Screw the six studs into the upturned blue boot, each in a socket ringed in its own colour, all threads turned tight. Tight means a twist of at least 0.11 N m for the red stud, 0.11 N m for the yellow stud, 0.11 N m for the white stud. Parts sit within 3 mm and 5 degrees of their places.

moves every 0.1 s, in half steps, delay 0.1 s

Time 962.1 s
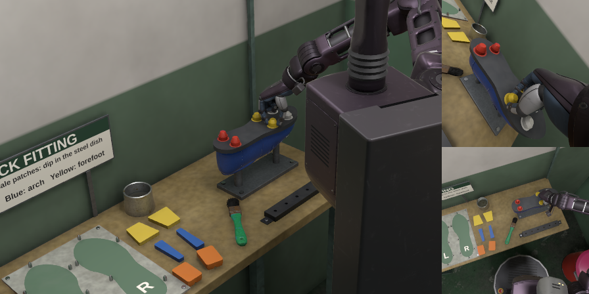C530 R521697620500600499417501556008t511525604i513554605m505537555r492533550l482533545e601623602

R501498498503608499500e455522509
R499498497501612498500e426502506
R497500496501614498500t501509497m500501499r500501499l500501499e402470496
R498500495501616498500e378442480
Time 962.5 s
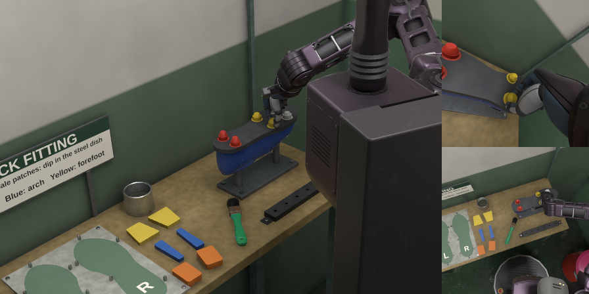C530 R521697620500600499467501595009t513524604i513554605m505538553r492534548l482534543e593626603

R500500496501618498500e369442467
R500498496499612497500e379454460
R500498496499608497500r500501500l500501500e393472458
R500498496501588498500t501505499i500495499e418484464
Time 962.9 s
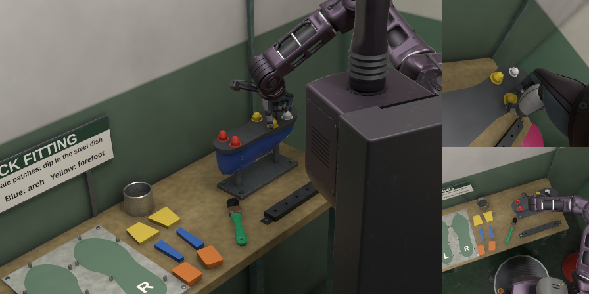C530 R521697620499600500543501590010t512523604i513553605m505538553r492534548l482535543e570616598

R498498495500560500500t500501500i500501500r500499500l500499500
R497498496500526500500t500498500i500503500r500499500l500499500
R499498497498492499500t500496500i500504500e499494497
R501498498500456500500t500494500i500506500m500499503r500500502l500500501e516478499
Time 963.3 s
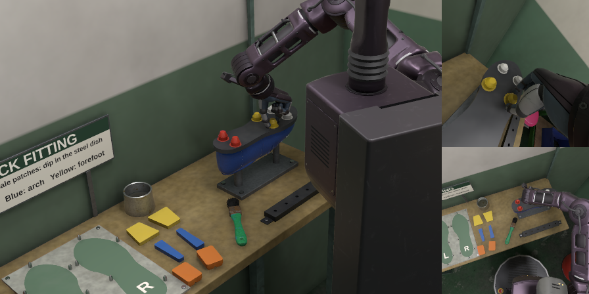C530 R521697620500600500570500572013t512521604i513556605m505538553r492534548l482534543e559614593

R501498498500426500500t501497500m500499506r500501504l500499503
R500500496500406500500m500498506r500500504e573494525
R500500496500392500500m500499506l501499504e601518539
R501500498499388502500r499500502e615532539
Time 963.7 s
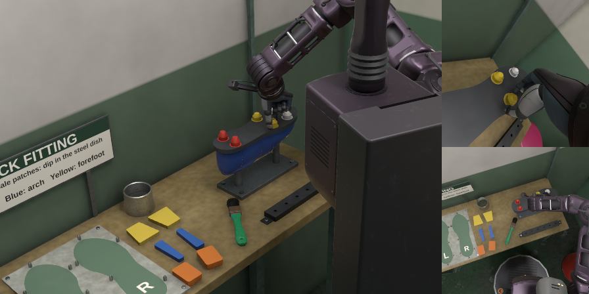C530 R521697620500600499517500599018t513518604i513561606m505536560r492534552l482533546e571612597

R501500498499384502500i500499500l501500503e626544533
R499500497500386500500r500500502e620550524
R499500497502390501500m500500501
R498500499500396500500r500500502l500500501e577526502
